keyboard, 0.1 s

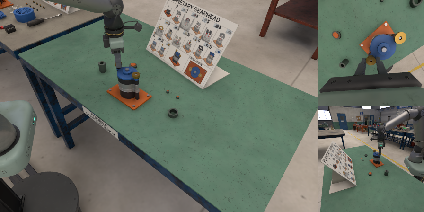R -149 542 786, 0 100 0, 24 0 -97, 29. Base. Camera 1509, 2 71 71, 100 -3 0

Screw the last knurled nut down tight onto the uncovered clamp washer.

> f1 e10 x29
